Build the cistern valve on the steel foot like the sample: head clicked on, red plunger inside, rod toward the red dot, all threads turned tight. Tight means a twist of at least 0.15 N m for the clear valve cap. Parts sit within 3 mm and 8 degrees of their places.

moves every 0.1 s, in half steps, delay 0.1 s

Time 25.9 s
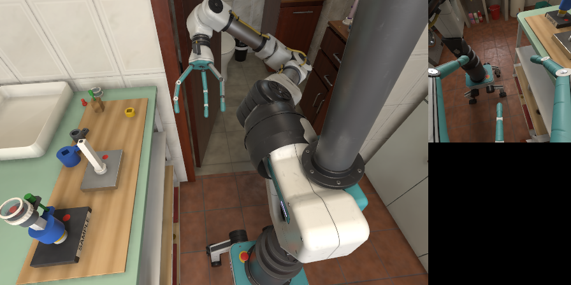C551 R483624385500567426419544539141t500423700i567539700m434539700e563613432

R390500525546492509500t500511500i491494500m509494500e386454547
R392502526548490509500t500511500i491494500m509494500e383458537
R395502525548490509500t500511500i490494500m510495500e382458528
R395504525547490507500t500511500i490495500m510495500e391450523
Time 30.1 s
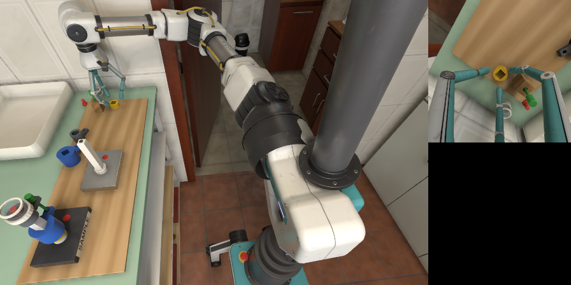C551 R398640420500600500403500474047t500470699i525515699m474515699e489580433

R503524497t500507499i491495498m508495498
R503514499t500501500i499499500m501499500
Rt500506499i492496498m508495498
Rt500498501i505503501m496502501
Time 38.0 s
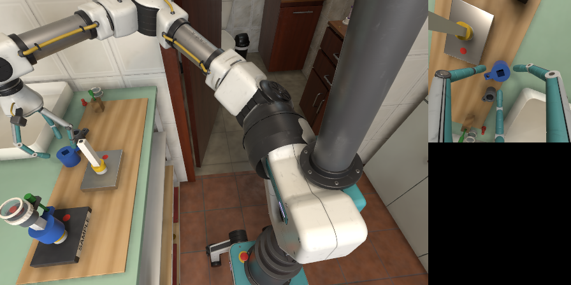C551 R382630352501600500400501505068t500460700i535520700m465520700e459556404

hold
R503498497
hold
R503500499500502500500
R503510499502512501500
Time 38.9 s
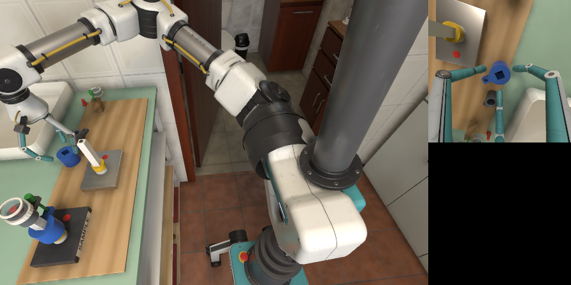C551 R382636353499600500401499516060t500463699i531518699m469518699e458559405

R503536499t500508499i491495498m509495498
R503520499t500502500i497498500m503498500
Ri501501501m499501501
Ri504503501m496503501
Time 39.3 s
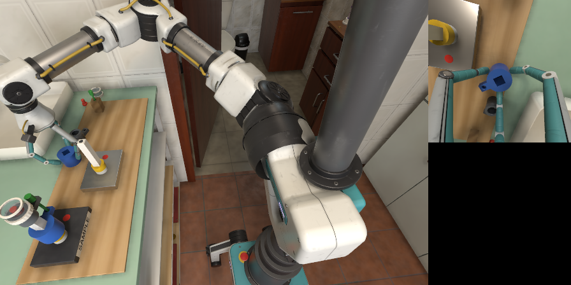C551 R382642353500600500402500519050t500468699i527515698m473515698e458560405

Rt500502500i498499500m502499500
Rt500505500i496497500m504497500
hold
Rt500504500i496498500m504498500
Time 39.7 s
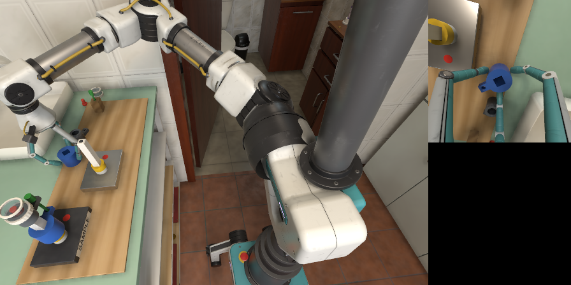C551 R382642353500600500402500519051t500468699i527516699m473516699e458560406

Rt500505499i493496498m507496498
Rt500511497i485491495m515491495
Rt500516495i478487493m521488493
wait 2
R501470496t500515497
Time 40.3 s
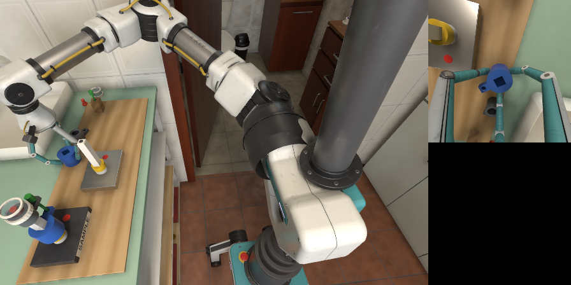C551 R382642353500600500402500519046t500470698i525515699m475515699e458560406

R503440497500498500500
R508402495500488500500
R518380492500474500500
R528376487500456500500
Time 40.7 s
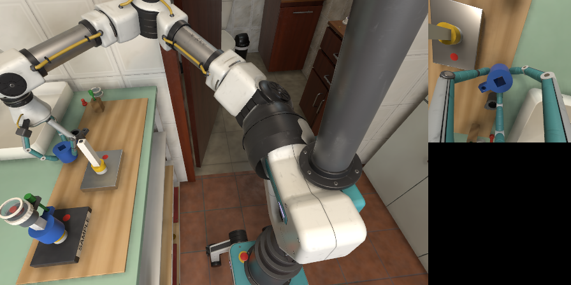C551 R382634353500600500401500517046t500470699i525515699m475515699e459557405

R541382481500442500500
R554394475502432501500
R564404471502430501500e519478507
R577416467503428499500e523484513
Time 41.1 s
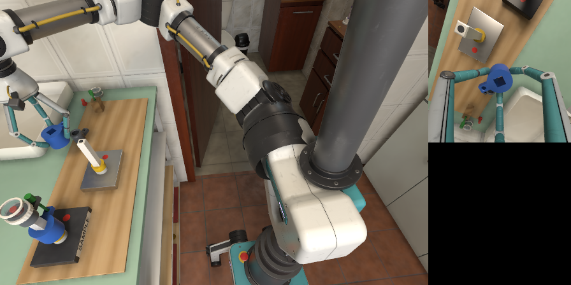C551 R388614350499600500401499486046t500470699i525515699m475515699e463550405

R584428463501430498500e522488515
R591446462501438498500e525490518
R589462461500452500500e522494517
R574488468500470500500
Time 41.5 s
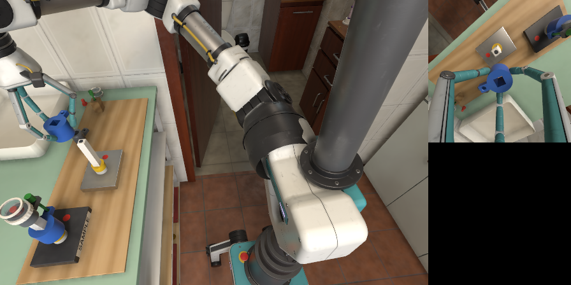C551 R402601344499600500415499447046t500470699i525515699m475515699e467546407

R552506477501484498500
R528512487
hold
hold
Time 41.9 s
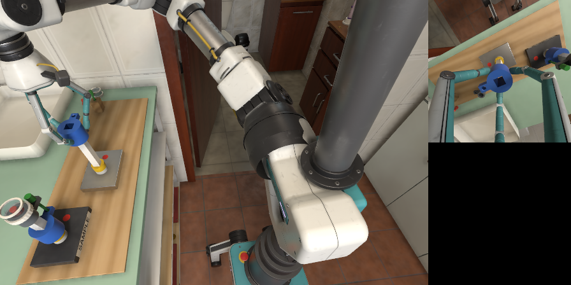C551 R412601340499600500424499435046t500470699i525515699m475515699e470546409

R503498499498500499500
hold
hold
R503500499
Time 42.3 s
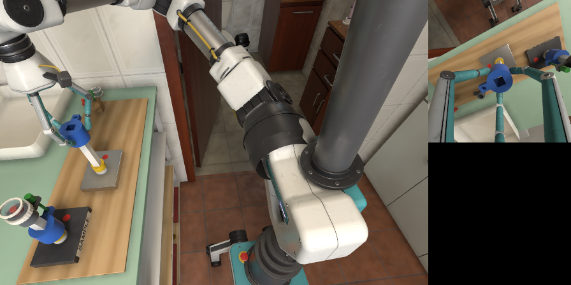C551 R412601340499600500424499435046t500470699i525515699m475515699e470546410

R502506501499498502500
R502510501
R502514501m521489494
R501518498
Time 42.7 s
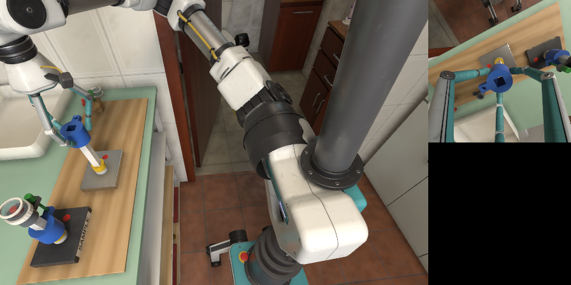C551 R412602340499600499424499435046t500470699i525515699m475515699e470547410

R501528496
R501546496
R503564499
R503578499e494538517
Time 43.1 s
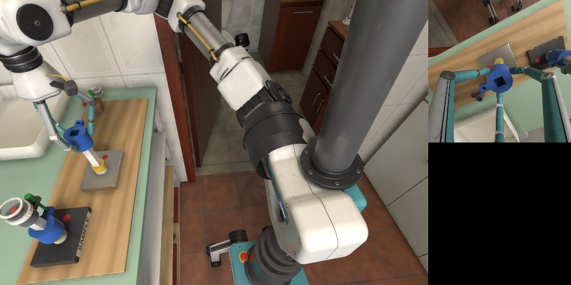C551 R412608340499600499425498434046t500470699i526515699m475515699e470549411

R503582499e494540517
R503576497e492540514
R503564499
R503546499
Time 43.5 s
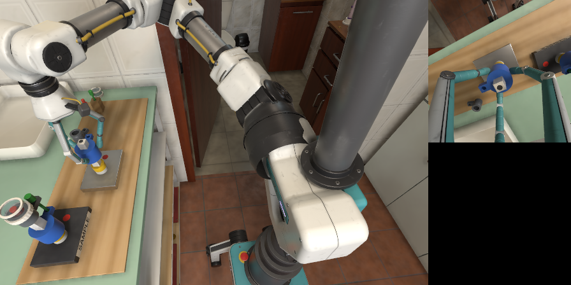C551 R412622340499600499424499434046t500470699i526515699m475515699e469554413

R503528499
hold
R503504497
hold
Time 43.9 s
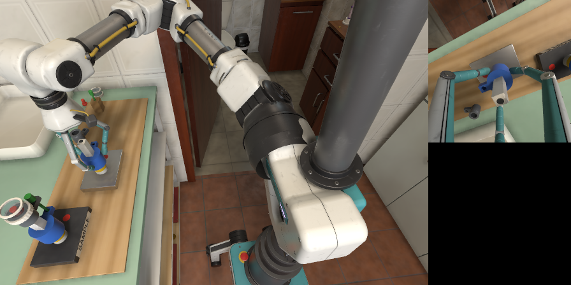C551 R412628340499600499425498434046t500470699i526515699m475515699e468557414

hold
hold
R503498499500498500500t500511498i484490496m516492496
R503500499500496500500t500504499i495497499m505497499
Rt500499500i501500500m499500500
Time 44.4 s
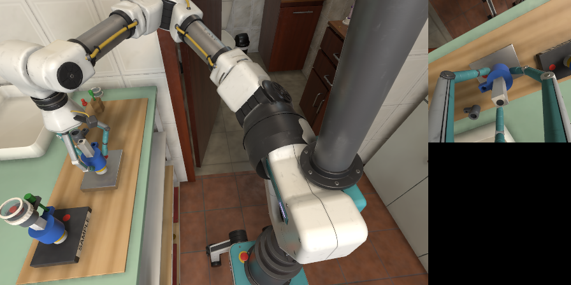C551 R412629340499600499425498434047t500470699i526515699m475515699e468557414

Rt500499500i501501500m499500500
Rt500498500i501501500m499501500
R501494498t500498500i501501500m498501500
R503468499t500494500i505503500m494503500
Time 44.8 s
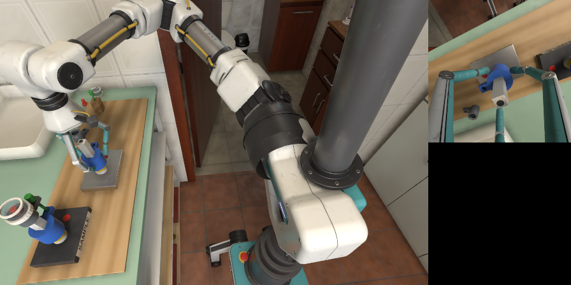C551 R412629340499600499426498433051t500468699i528517699m473516699e468557414

R503436499
R503398497t500496501i504502500e506468489
R503378499t500502501i497498500m503498500e506462485
R497388501t500504500e504466484
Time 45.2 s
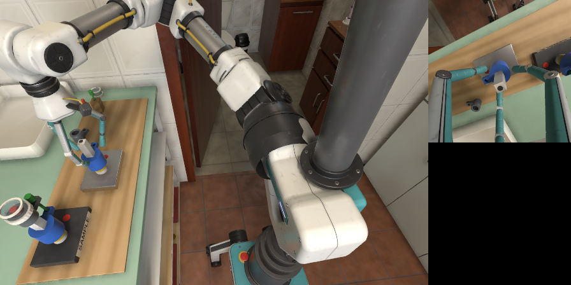C551 R412617340499600499426498433063t500462699i532519699m468519699e469554413

R491416512t500505500m504498500
R474454531500504500500t500505499i495497499m505497499
R452488555500508500500t500501500i499499500m501499500
R430522578501514498500
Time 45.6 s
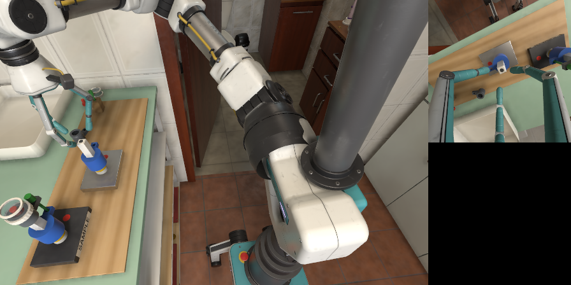C551 R409604344499600499425498434049t500469699i527516699m473515699e470549411

R416550592503520499500e487542512
R410570598503524499500
R411582599502526501500
R415588594502524501500
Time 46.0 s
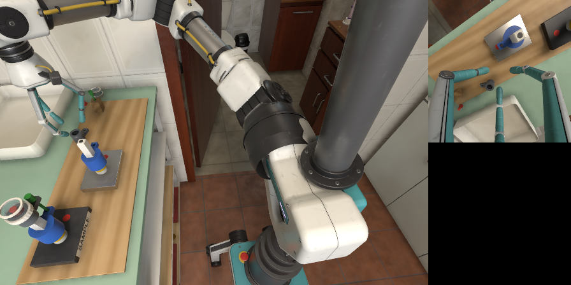C551 R394613359500600499418500443051t500467699i528516699m472516699e469554413

R425590587502522501500
R440584567504516501500e483522494
R460570545e486514492
R481542523
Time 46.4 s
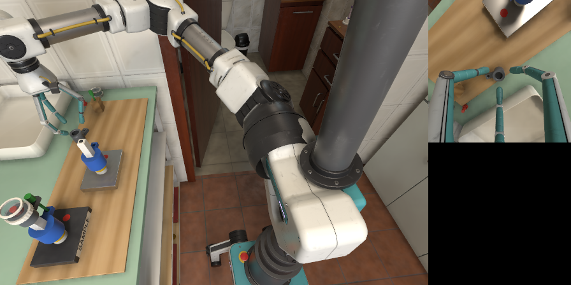C551 R381629374501600500411501454051t500467699i528516699m472516699e465560413

hold
hold
hold
hold
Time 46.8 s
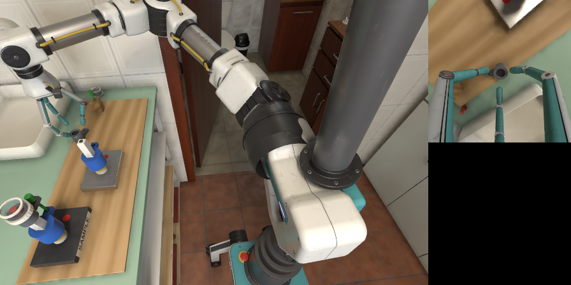C551 R380633376500600500411500454051t500467699i528516699m472516699e465560412

R501508496500512500500
R501522496498522499500t500502500i498499500m502499500
R503534497498524499500t500504499i495497499m505497499
R503538497499518502500t500513497i484491496m516491496
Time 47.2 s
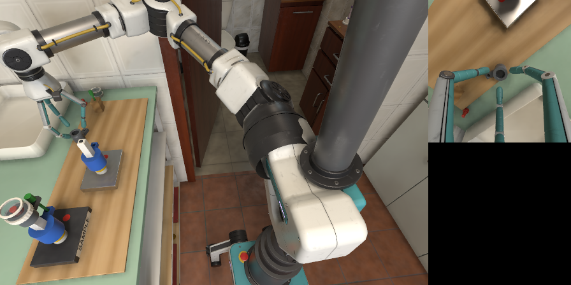C551 R379635376500600500408500461049t500469699i527515699m473515699e464560412

R503536497t500503500i498499500m502499500
R503530497t500507499i491495498m509495498
R504524500t500496502i505504502m496504502
Rm496503502
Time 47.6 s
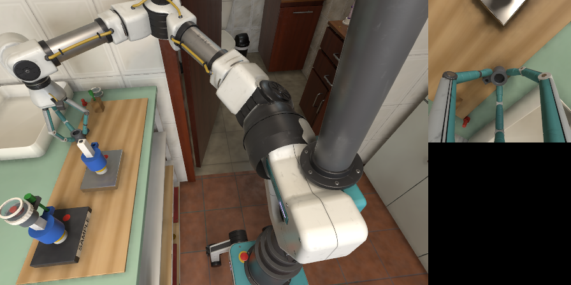C551 R379642376500600500406500467033t500476698i519511698m481511698e464562413

R503502499i506503502m494504502
Rt500502501i498499501m501499501
Rt500508500i492495500m507496500
Rt500504499i495497498m505497498
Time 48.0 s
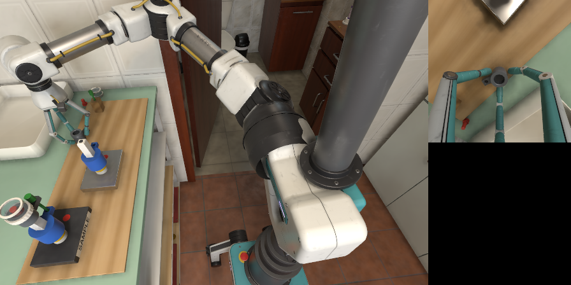C551 R379643376500600500406500467040t500474700i523513700m477513700e464563413

Rt500517494i479488492m521488492
Rt500531488i463478482m537478482
Rt500540483i451472473m548472473
Ri452472473m548472473
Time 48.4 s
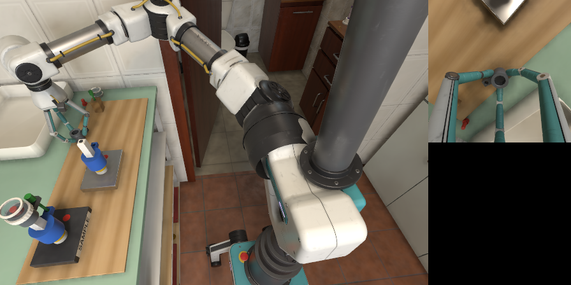C551 R379643376500600500406500467029t500480698i518511698m482511698e464563413

Rt500537484
hold
Rm548471473
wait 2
R503470499
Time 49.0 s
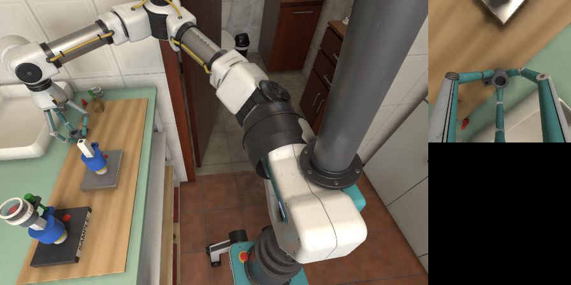C551 R379643376500600500406500467028t500481697i518511698m482511698e464563413

R503440497
R511400489500496500500e505474493
R521374478500492500500
R537366463499486502500
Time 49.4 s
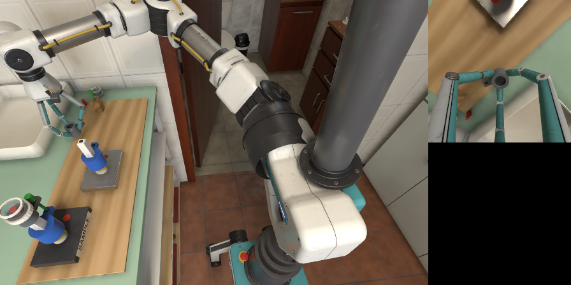C551 R380632375500600500406500466028t500481697i518511698m482511698e465560413

R553370445497480501500
R570386428497476501500
R581400415497474501500e521470501
R589420405499474502500
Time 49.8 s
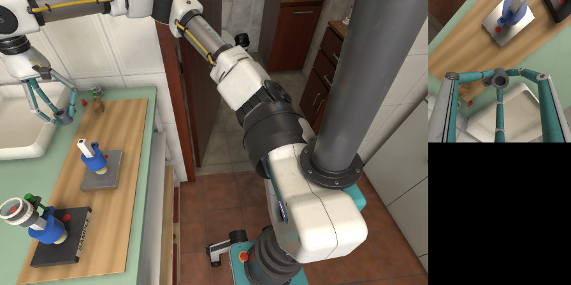C551 R391609363498600498412497453028t500481697i518511698m482511698e470550412

R595434401497476503500
R596454399497480501500t500536485i452473472
R589472405497484501500
R571494426
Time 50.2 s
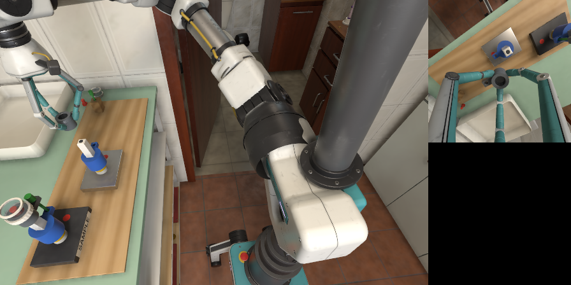C551 R405600349497600497418496443028t500481697i518511698m482511698e473546412

R549510450498494499500e499504502
R527512474
hold
hold
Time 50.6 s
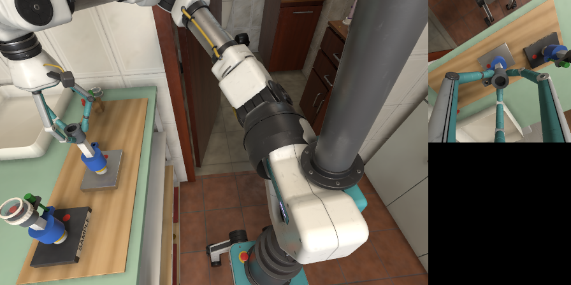C551 R413602340497600497420495440028t500481697i517511698m481511698e473545412

hold
Rt500535486
Rm549472473
hold
R503502499502498501500
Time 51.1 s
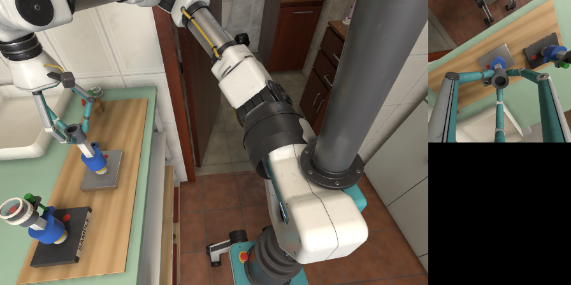C551 R413602340497600496420495440028t500481697i518511698m482511698e473545412

R501508498502494501500
R501512498504494501500
R501514498502496501500
R503514499
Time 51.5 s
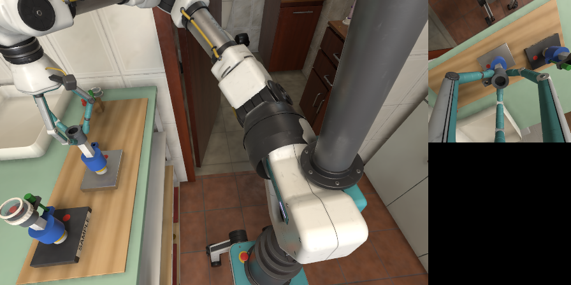C551 R412603340497600497422496438028t500481697i518511698m482511698e473545412

R503516499
R503518499
R503518497
R503520499
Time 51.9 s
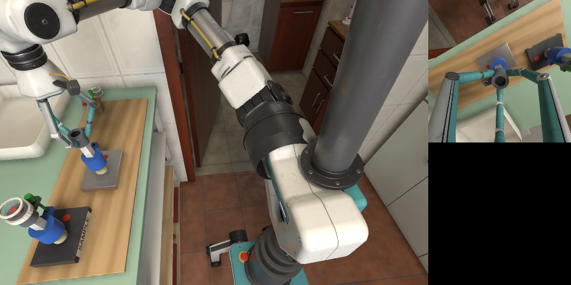C551 R413606340496600497422495437028t500481697i518511698m482511698e473546412

R501524498
R501524498
R501528498
R501528498t500537484i453472474m548472473
